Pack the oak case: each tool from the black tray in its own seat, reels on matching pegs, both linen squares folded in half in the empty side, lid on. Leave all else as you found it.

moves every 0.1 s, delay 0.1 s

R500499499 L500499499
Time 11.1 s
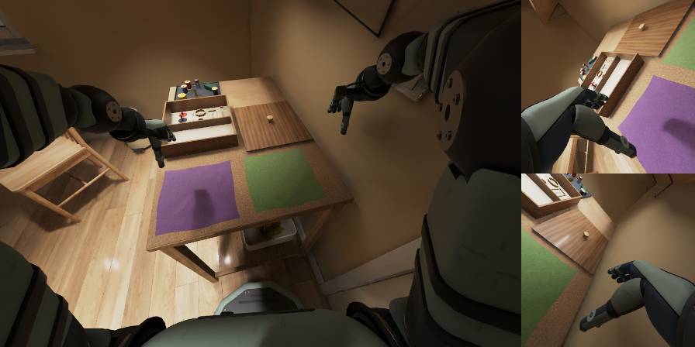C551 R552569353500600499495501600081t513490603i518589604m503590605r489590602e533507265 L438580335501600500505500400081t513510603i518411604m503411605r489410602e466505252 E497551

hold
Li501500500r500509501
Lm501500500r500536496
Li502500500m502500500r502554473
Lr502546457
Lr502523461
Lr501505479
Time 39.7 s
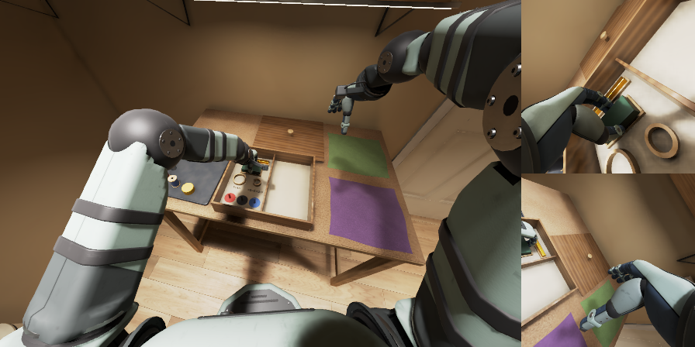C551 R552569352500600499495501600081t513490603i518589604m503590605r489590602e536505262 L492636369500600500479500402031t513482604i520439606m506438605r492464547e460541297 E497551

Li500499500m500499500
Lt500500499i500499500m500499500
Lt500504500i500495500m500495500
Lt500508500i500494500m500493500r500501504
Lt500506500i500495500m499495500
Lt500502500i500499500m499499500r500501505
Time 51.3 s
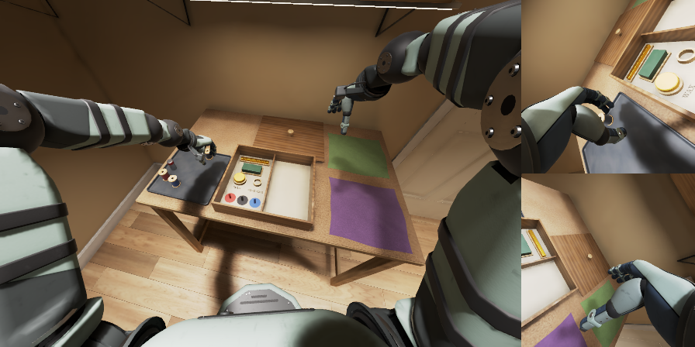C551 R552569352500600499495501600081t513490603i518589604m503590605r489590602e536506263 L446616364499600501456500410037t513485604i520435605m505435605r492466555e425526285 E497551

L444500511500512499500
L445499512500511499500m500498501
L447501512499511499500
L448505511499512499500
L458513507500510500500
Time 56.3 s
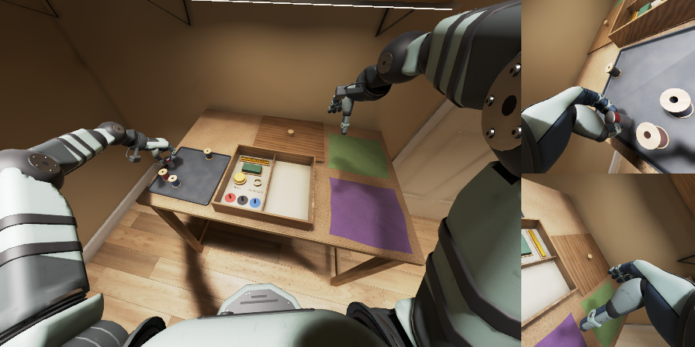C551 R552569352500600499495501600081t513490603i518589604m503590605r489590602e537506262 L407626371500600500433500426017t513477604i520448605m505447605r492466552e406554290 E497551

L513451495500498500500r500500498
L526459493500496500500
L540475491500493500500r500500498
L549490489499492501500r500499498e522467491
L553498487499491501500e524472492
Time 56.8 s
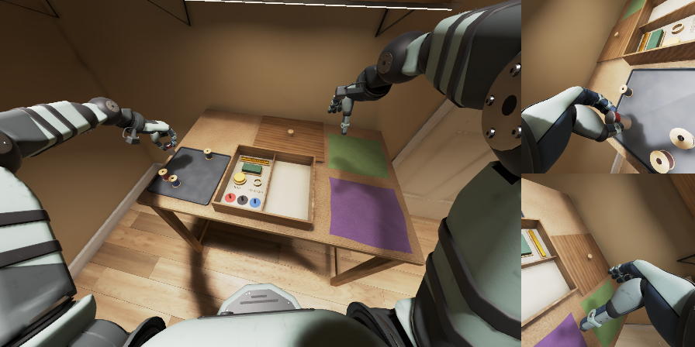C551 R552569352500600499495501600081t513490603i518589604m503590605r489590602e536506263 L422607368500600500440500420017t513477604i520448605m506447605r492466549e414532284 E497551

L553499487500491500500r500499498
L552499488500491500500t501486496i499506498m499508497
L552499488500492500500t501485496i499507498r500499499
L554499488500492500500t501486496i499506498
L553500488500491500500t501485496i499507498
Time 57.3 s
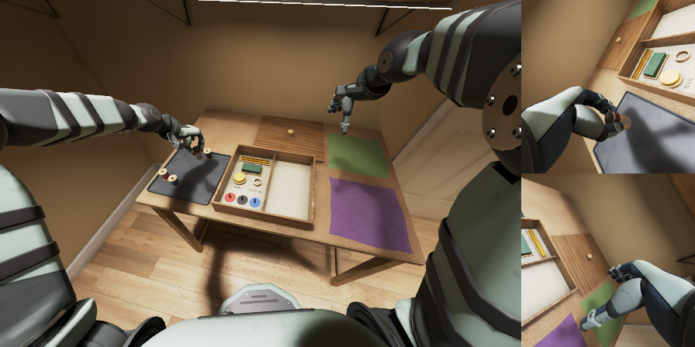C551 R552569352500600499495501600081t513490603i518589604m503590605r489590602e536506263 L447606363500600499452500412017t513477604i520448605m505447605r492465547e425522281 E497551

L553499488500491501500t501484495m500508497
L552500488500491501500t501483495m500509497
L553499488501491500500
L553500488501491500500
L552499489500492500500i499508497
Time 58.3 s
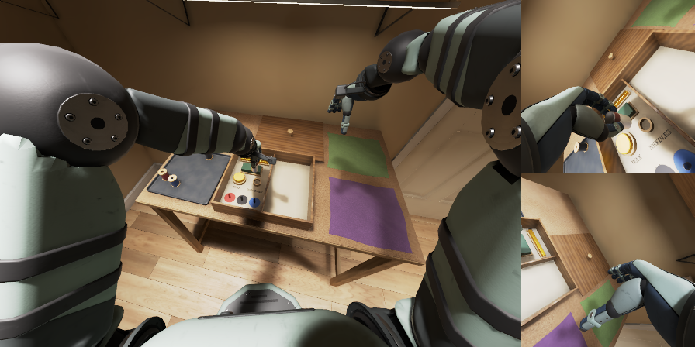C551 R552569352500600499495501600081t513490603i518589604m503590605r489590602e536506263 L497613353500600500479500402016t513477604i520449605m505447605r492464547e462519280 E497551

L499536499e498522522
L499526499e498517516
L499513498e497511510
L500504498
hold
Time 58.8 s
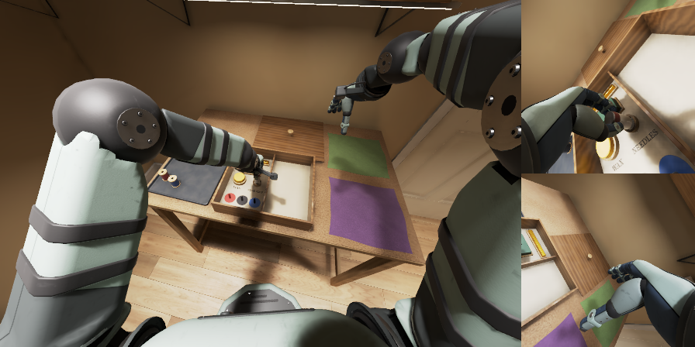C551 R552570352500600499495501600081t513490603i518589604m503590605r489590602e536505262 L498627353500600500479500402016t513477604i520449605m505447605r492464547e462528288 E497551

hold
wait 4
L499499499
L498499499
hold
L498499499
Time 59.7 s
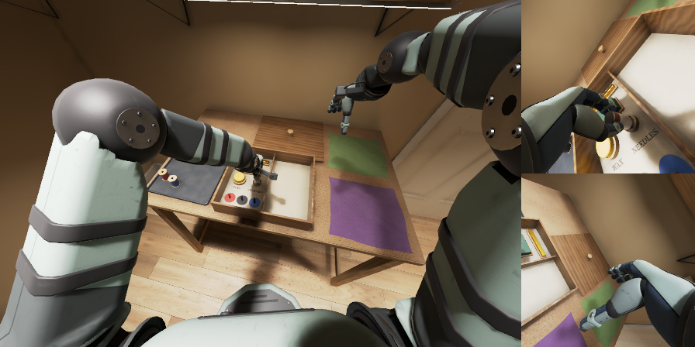C551 R552569352500600499495501600081t513490603i518589604m503590605r489590602e536506263 L497627353500600500479500402016t513477604i520449605m505447605r492464547e461528288 E497551

hold
hold
L500500499
L501501500
L501503500
L501504500
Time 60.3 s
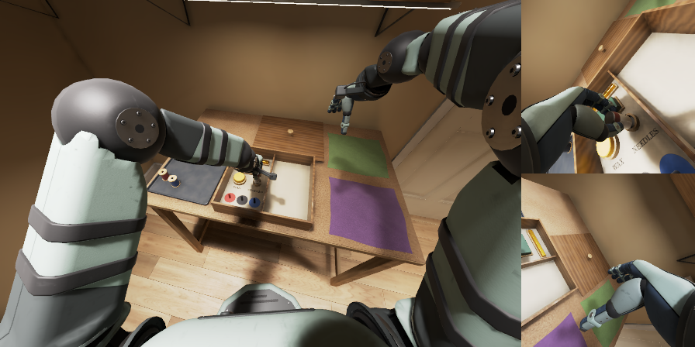C551 R552569352500600499495501600081t513490603i518589604m503590605r489590602e536506263 L497627353500600500479500402016t513477604i520449605m505447605r492464547e462528289 E497551

L500504500
L500504499
L500504499i498507498m500510495
L500504499
L499504499
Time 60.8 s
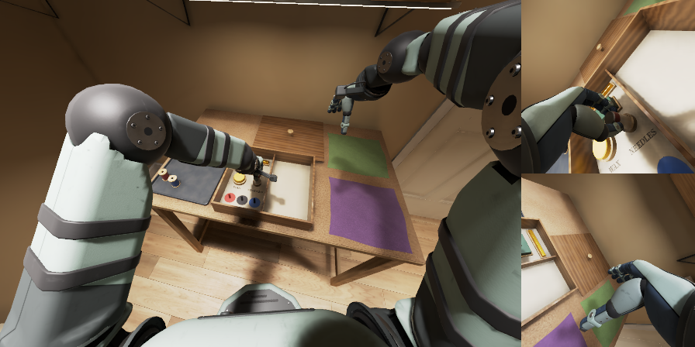C551 R552569352500600499495501600081t513490603i518589604m503590605r489590602e536506263 L498630353500600500479500402017t513477604i520448605m505447605r492464547e462530290 E497551

L499504499
L500504499t500489497i499505498m500507497
L500502499
hold
Lt500488497i500504499
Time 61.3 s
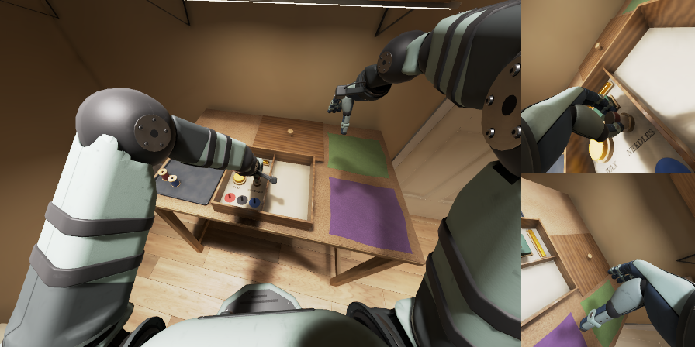C551 R552569352500600499495501600081t513490603i518589604m503590605r489590602e536506263 L498632353500600500479500402017t513478604i519448605m506447605r492464547e463531291 E497551

hold
Lt500491498i500503499m499505498
Lt500497499i499501499m500502499
Lt500501500i499500500m501500500
Li499499500m500499500
Lt500501500i500499500m500499500
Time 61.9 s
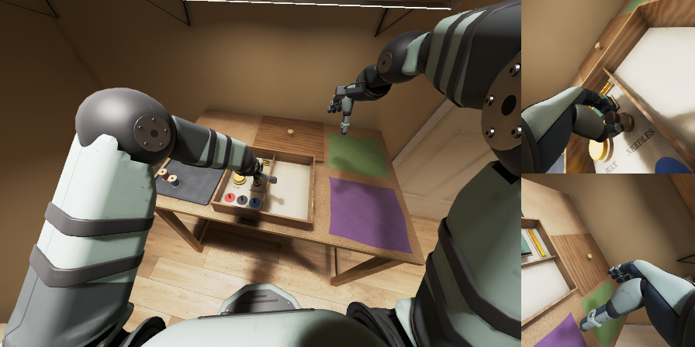C551 R552569352500600499495501600081t513490603i518589604m503590605r489590602e536506263 L498632353500600500479500402019t513479604i520448605m506446605r492464547e462531291 E497551

Lt500501500i500499500m500499500
Lt500503500i500497500m500497500
Lt500505500i500494500m500494500r500501502
Lt500503500i500494500r500501504
Lt500501500i500495500r500501504
L499497499r500501505
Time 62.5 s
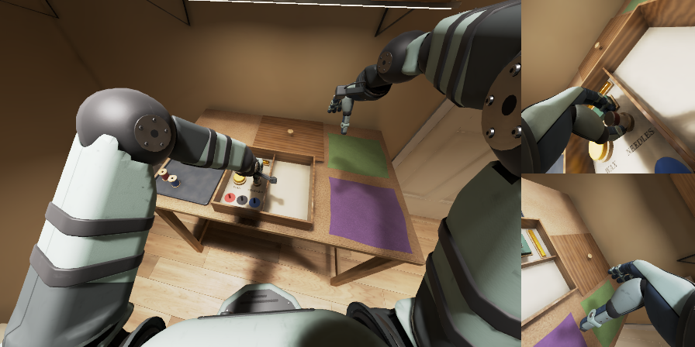C551 R552569352500600499495501600081t513490603i518589604m503590605r489590602e536506263 L498632353500600500479500402029t513483604i520442605m506441605r492465549e463531291 E497551

L499488499r500501504
L498476499r500501504
L492464499
L483459498t500501500i500498500m500498500
L467471497t500505500i500494500m500494500
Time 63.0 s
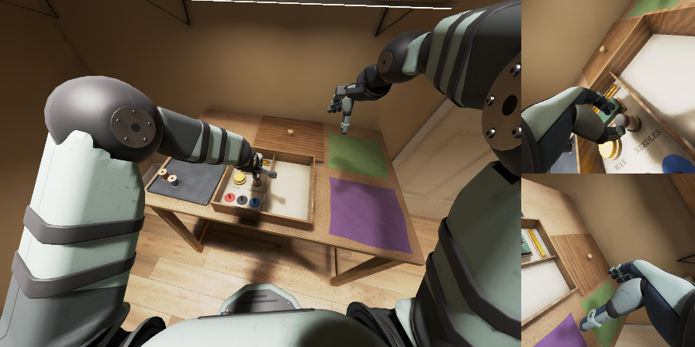C551 R552569352500600499495501600081t513490603i518589604m503590605r489590602e536506262 L495621353500600500479500402031t513483604i520439605m506439605r492467555e458523285 E497551

L453487498t500508500i500492500m500492500
L446497498499500500500
L445499498t500504500
L445499497
L446499497
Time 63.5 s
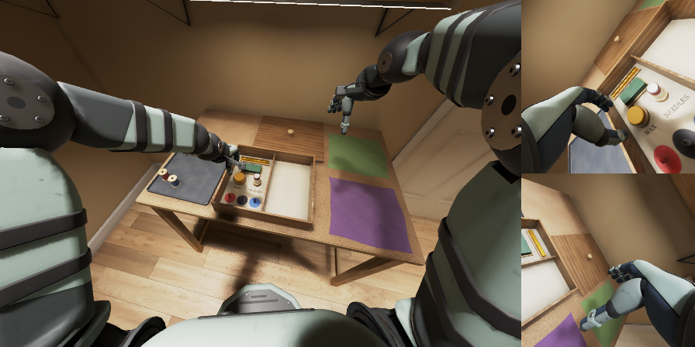C551 R552569352500600499495501600081t513490603i518589604m503590605r489590602e536506263 L473615352500600500479500402046t513490605i520432605m506431605r492467555e443519282 E497551

L446499497
L446500498
L446500498
L446499498
L446499497
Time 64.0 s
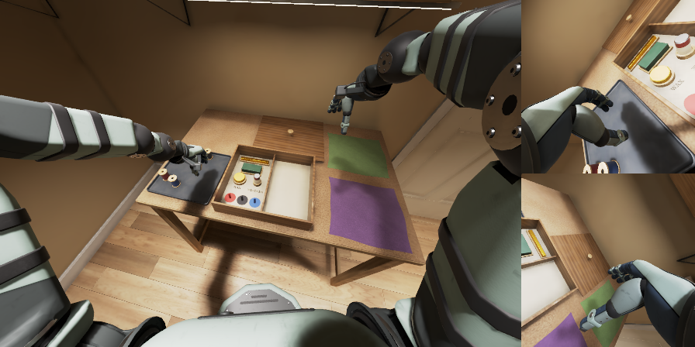C551 R552569352500600499495501600081t513490603i518589604m503590605r489590602e536506263 L442616352500600500479500402047t513490605i520431605m506431605r492467555e421519276 E497551

L446500497
L451507498500499499500
L458514499
L474520499500500500500
L490521499
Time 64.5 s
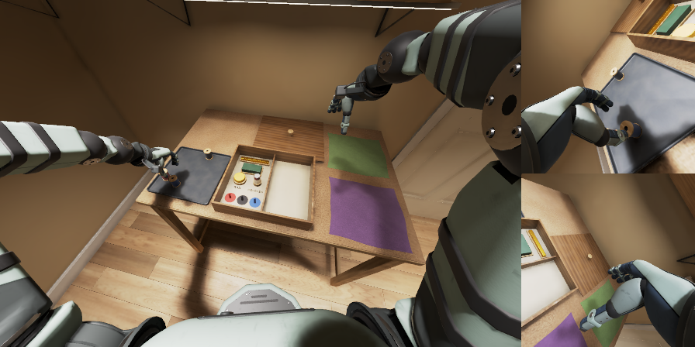C551 R552569352500600499495501600081t513490603i518589604m503590605r489590602e537506263 L416620351500600500480500402047t513490605i520431605m506431605r492467555e409526274 E497551

L499513499
hold
hold
hold
hold
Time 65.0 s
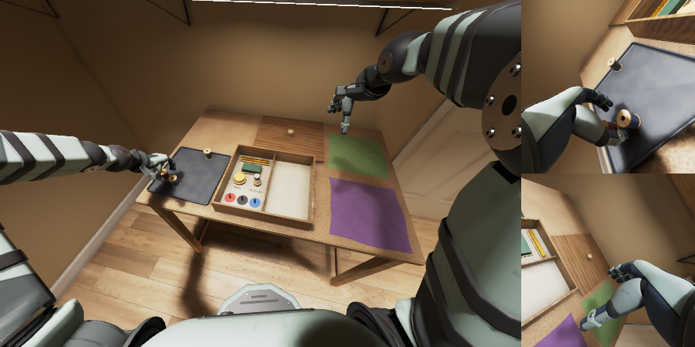C551 R552569352500600499495501600081t513490603i518589604m503590605r489590602e536506263 L415625351500600500479500402047t513490605i520431605m506431605r492467555e408527275 E497551

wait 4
L502499499
hold
hold
hold
L502505499
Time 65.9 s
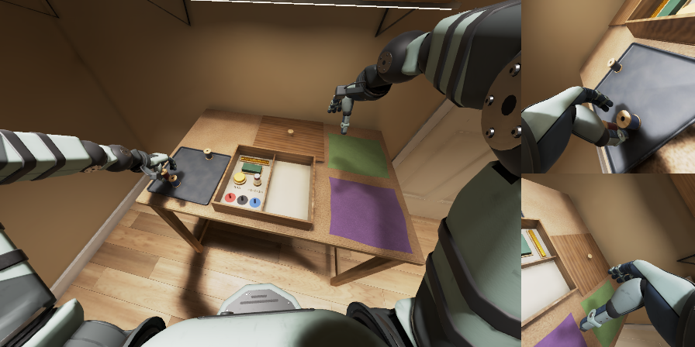C551 R552569352500600499495501600081t513490603i518589604m503590605r489590602e536506263 L415625351500600500480500402047t513490605i520431605m506431605r492467555e408527275 E497551

L504510500
L504514500
L502514500
L501512499
L500510499
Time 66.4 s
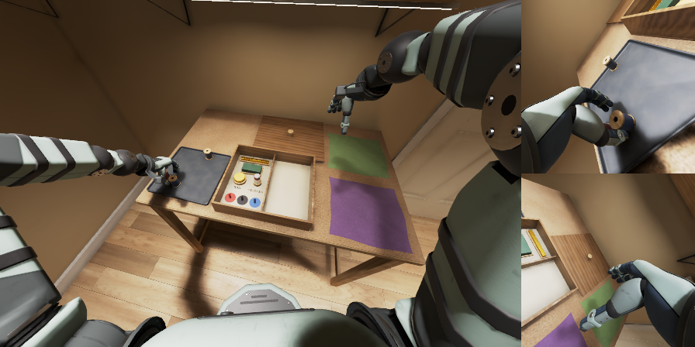C551 R552569352500600499495501600081t513490603i518589604m503590605r489590602e536506263 L416630351500600500480500402047t513490605i520431605m506431605r492467555e408530278 E497551

L500506499
hold
hold
Lt500497500i500502500m500502500
Lt500494500i500505500m500505500
hold
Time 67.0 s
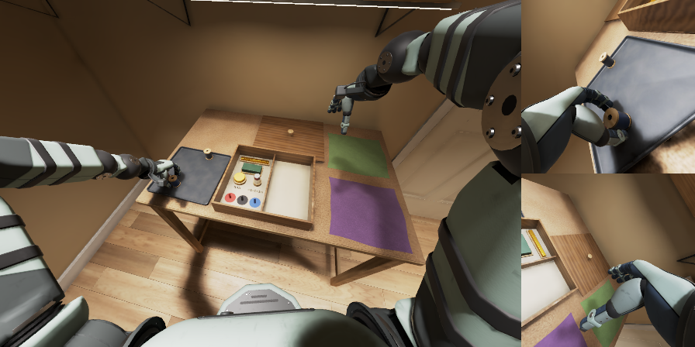C551 R552569352500600499495501600081t513490603i518589604m503590605r489590602e536506263 L416633351500600500480500402045t513489605i520432605m506432605r492467555e408532279 E497551

L501499499t500495500i500505500m500505500
Lt500496500i500504500m500505500
Lt500496500i500504500m500505500
Lt500496500i500504500m500505500
Lt500496500i500504501m500505500
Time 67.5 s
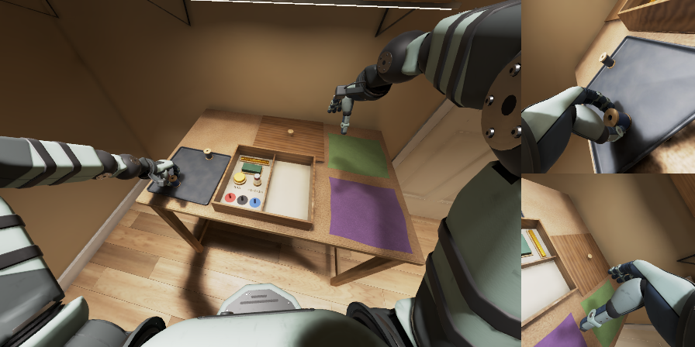C551 R552569352500600499495501600081t513490603i518589604m503590605r489590602e536506263 L416633351500600500480500402030t513482605i520439605m506440605r492467555e408532279 E497551

Lt500496500i500504501m500505500
Lt500501500i500504500m499500500
Li500506500
Lt500496499i500503499m500503499
Lt501487497i500504499m500506498r500500499
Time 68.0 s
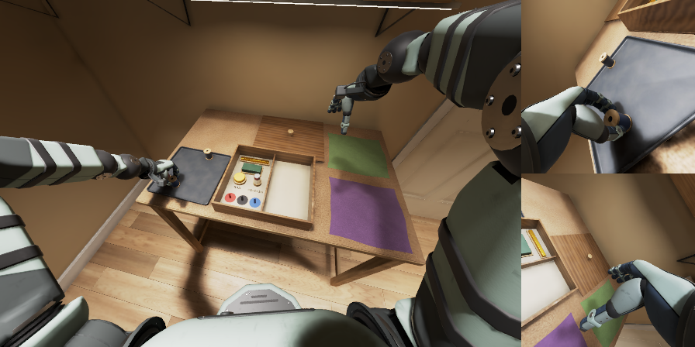C551 R552569352500600499495501600081t513490603i518589604m503590605r489590602e536506263 L416633351500600500480500402027t513483605i520445606m505441606r492467555e408532279 E497551

Lt501486497m500507498r500500497
L501497499t501486497i500504499
L501487499i499505499m500507498
L501474499r500500498
L501460499r500500498e502480482
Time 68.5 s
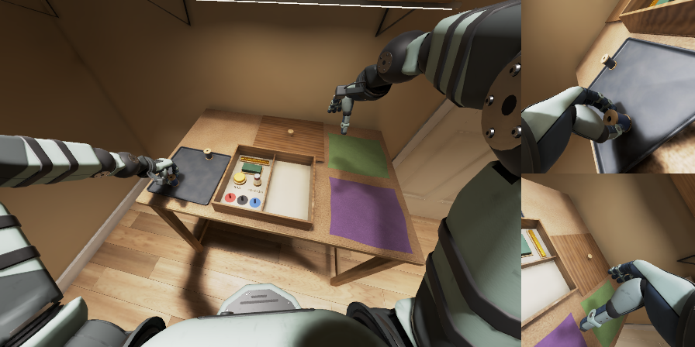C551 R552569352500600499495501600081t513490603i518589604m503590605r489590602e537506262 L416628351500600500480500402024t513480604i520445605m505442606r492466552e408529277 E497551

L504452497r500500498
L517454494
L533465490r500500498
L546481488
L552493486
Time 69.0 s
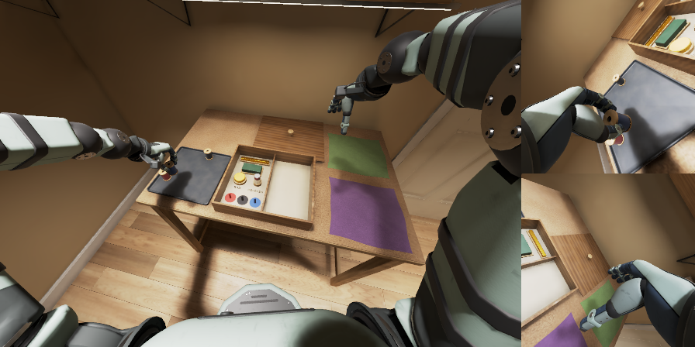C551 R552569352500600499495501600081t513490603i518589604m503590605r489590602e537506263 L426610349500600500480500402024t513480604i520445606m506442606r492466550e413519269 E497551

L554499485r500499498
L554500485
L554500485
L553500485t500486497m499508497r500499499
L554500485t500487497
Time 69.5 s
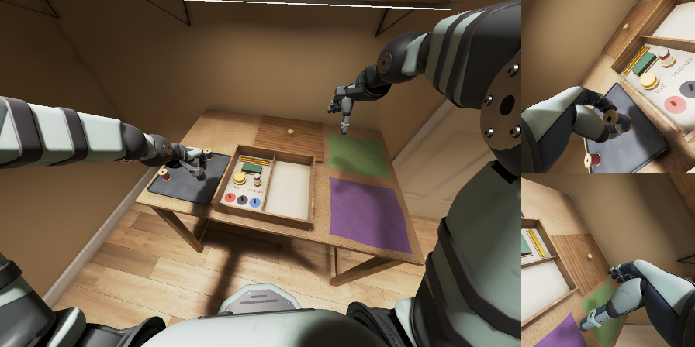C551 R552569352500600499495501600081t513490603i518589604m503590605r489590602e536506263 L457609341500600500479500402024t513480604i520445606m505442606r492465547e431511269 E497551

L554499486t501486496i499506498r500499500
L554499486500500501500t501488497i499505498r500499500
L553500485
L552502485t500487497
L549505486t500485496i500506498m500509497
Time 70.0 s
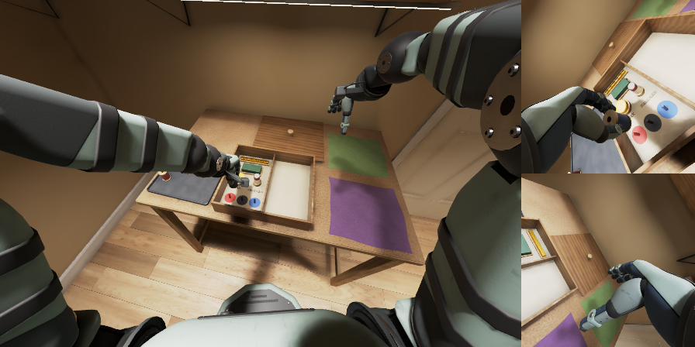C551 R552569352500600499495501600081t513490603i518589604m503590605r489590602e536506263 L485610333500600500479500402024t513480604i519445605m505442605r492464547e453509269 E497551

L536519490t500488497i500505499m501507498e527512513
L521532494e513520527
L508534498e506521528
L501527499
L499514499m499508497
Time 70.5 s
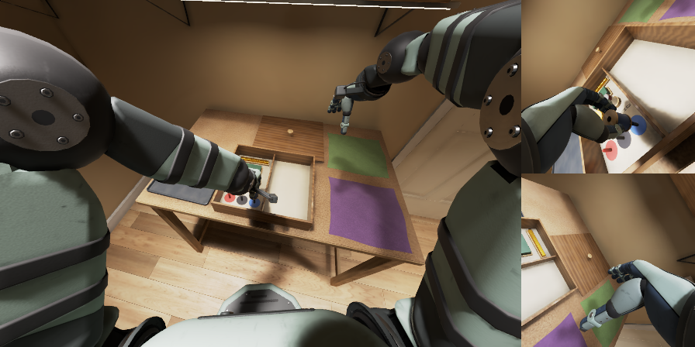C551 R552570353500600499495501600081t513490603i518589604m503590605r489590602e536506263 L496622330500600499479499402024t513480604i520445605m506442606r492464547e461516276 E497551

hold
hold
hold
hold
hold
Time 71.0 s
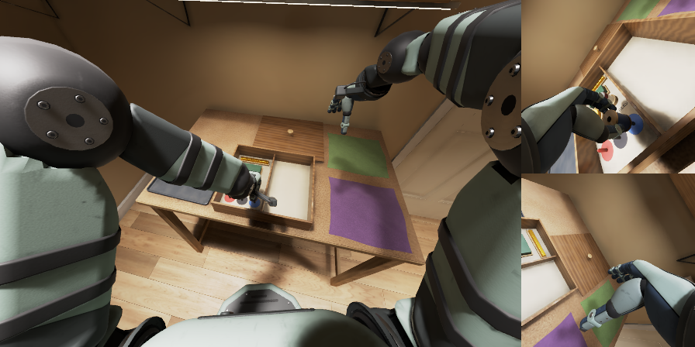C551 R552569352500600499495501600081t513490603i518589604m503590605r489590602e536506263 L496624331500600499479499402024t513480604i520445605m505442605r492464547e462518279 E497551

hold
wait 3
L498500499
hold
hold
hold
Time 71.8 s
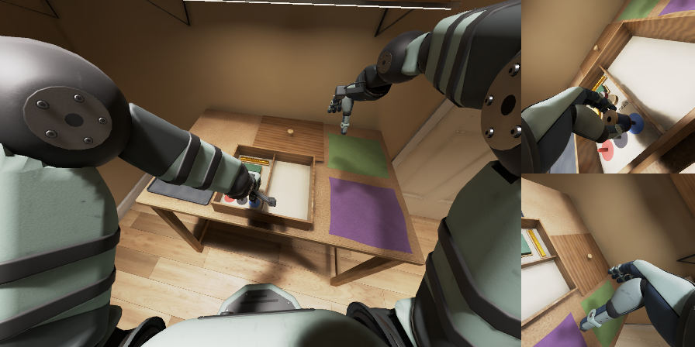C551 R552569352500600499495501600081t513490603i518589604m503590605r489590602e536506263 L495624331500600499479499402024t513480604i520445605m505442605r492464547e462518279 E497551

L500500499
L502502500
L502503501
L501504501
L500505500
L500505499
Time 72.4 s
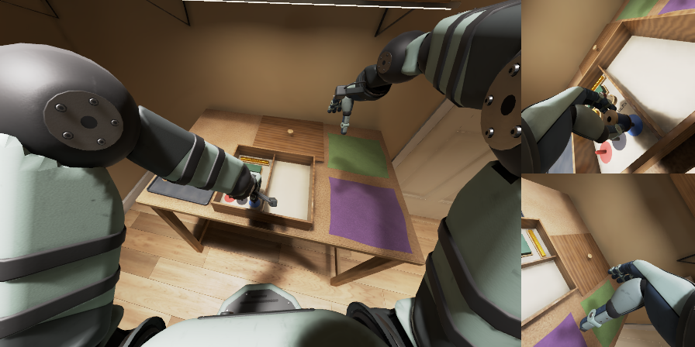C551 R552569352500600499495501600081t513490603i518589604m503590605r489590602e536506263 L496626331500600499479499402024t513480604i520445605m505442605r492464547e462519280 E497551

L500505499
L499505499
L499505499
L500505499e497506507
L500505499e494507509
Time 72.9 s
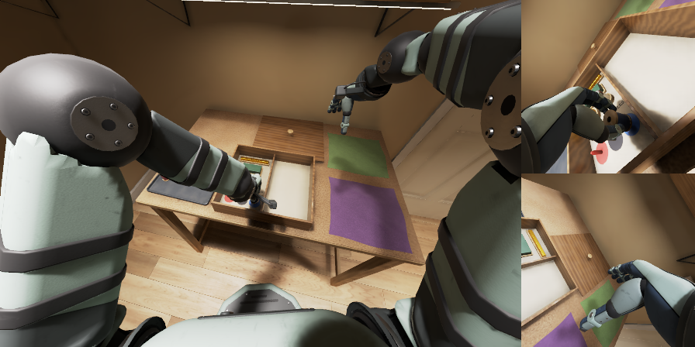C551 R552569352500600499495501600081t513490603i518589604m503590605r489590602e536506263 L496629331500600499479499402024t513480604i520445605m505442605r492464547e463521281 E497551

L499505499e493507509
L499505499e495506508
L500504499
L500504499
L500505499
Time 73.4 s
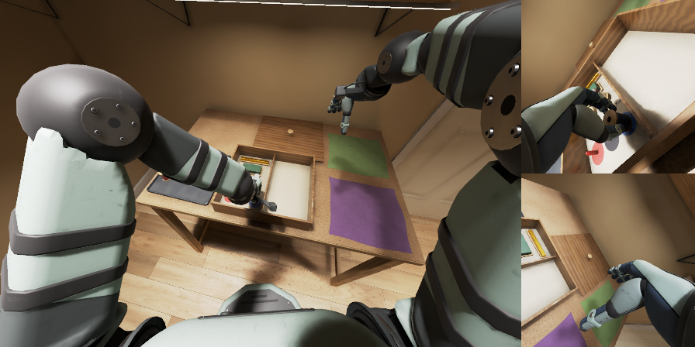C551 R552570352500600499495501600081t513490603i518589604m503590605r489590602e536506263 L496632331500600499479499402024t513480604i520445605m505442605r492464547e461524285 E497551

L500504499
hold
Lt500486497m500508497
Lt500484496i499505499m500509497
Lt500483495i499506498
Lt500491498i499503499m500505498
Lt500501500i501500500m499500500
Li500499500m500499500
Lt500501500i500499500m500499500
L499500499i500499500m500499500
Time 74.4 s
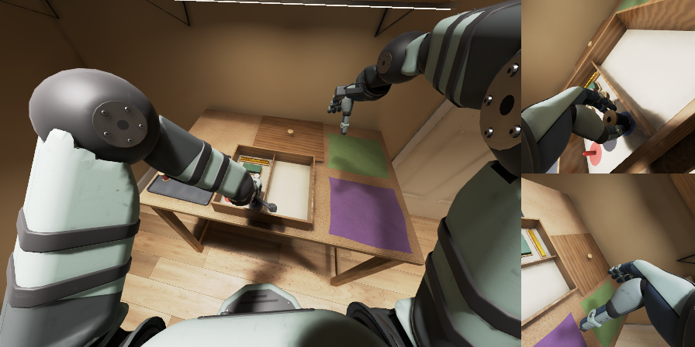C551 R552570352500600499495501600081t513490603i518589604m503590605r489590602e536506263 L496633331500600499480499402026t513482605i520444605m505442605r492464547e462525286 E497551

Lt500501500i500498500m500499500
Lt500505500i500495500m500495500
Lt500507500i500492500m500494500r500501504
Lt500505500
Lt500501500m501498500r500501504
Lr500501504
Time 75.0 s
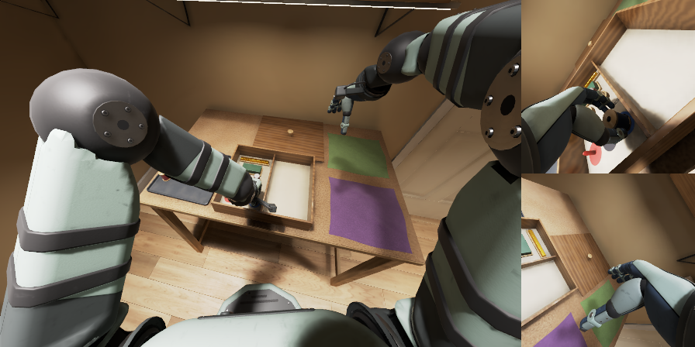C551 R552570352500600499495501600081t513490603i518589604m503590605r489590602e536506263 L496633331500600499480499402040t513488604i520436605m505435605r492465551e462525286 E497551

Lr500501504
L500494499
L500483499t499500500r500500502
L497470501r500500501
L494459504
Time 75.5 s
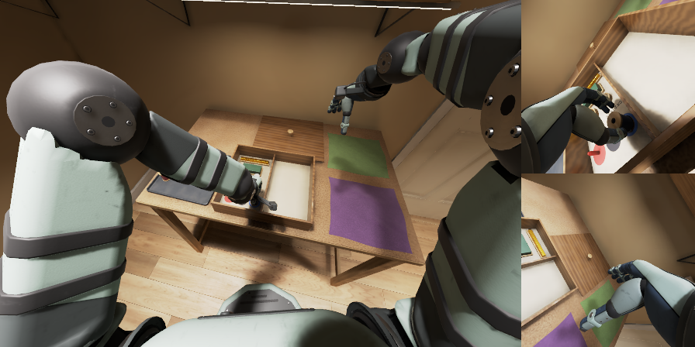C551 R552570352500600499495501600081t513490603i518589604m503590605r489590602e536506263 L496629331500600499479499402039t513487605i520436605m506435605r492466555e461523284 E497551

L486461513t500503500i500496500m500496500
L475476526t500504500i500495500
L466491535
L463498539
L463499539
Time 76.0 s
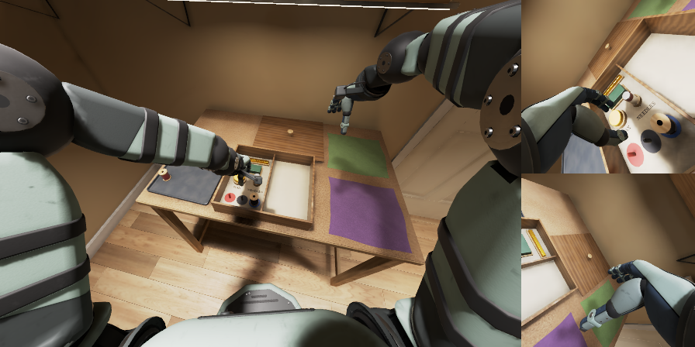C551 R552570353500600499495501600081t513490603i518589604m503590605r489590602e536506263 L485616344500600499479499402046t512490604i520431605m506432605r492466555e449517280 E497551

L464498537
L463498537
L463499537501500499500
L464499538
L464499539
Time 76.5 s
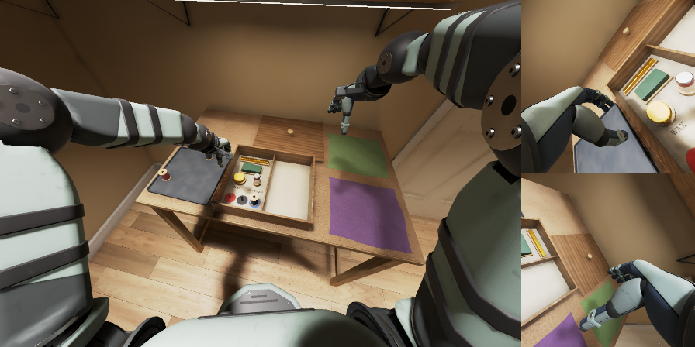C551 R552569352500600499495501600081t513490603i518589604m503590605r489590602e536506263 L465616364500600500479500402047t512490604i520431605m506431605r492466555e438524286 E497551

L464499538
L464498538
L467502536501501500500
L469510533
L477518524
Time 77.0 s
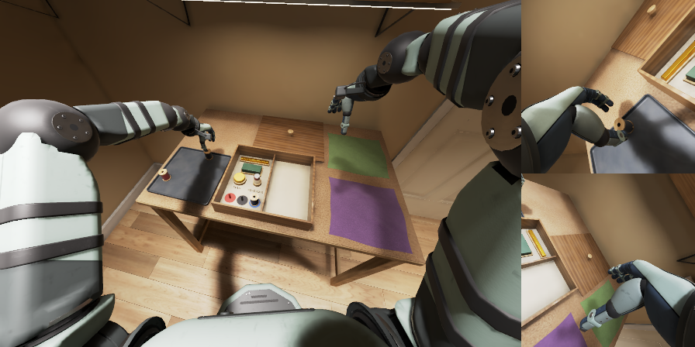C551 R552569352500600499495501600081t513490603i518589604m503590605r489590602e536506263 L445618386500600500479500402047t512490604i520431605m506431605r492466555e431540296 E497551

L489521511
L497517503
L500508499
hold
hold
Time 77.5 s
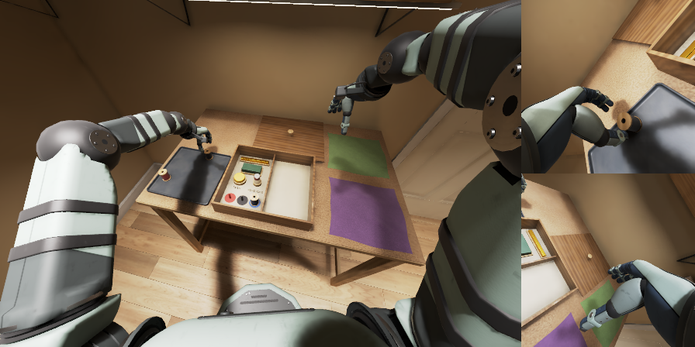C551 R552569352500600499495501600081t513490603i518589604m503590605r489590602e536505262 L441625389500600500479500402047t512490604i520431605m506431605r492466555e431547299 E497551

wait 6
L501499498
hold
hold
hold
L501504498
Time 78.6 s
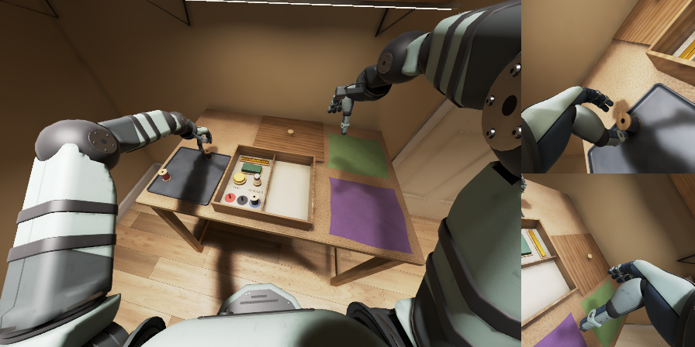C551 R552569352500600499495501600081t513490603i518589604m503590605r489590602e536506262 L442625389500600501479501402047t512490604i520431605m506431605r492466555e431546299 E497551

L501510498499499500500
L500514498
L500514498
L500513498
L500511499
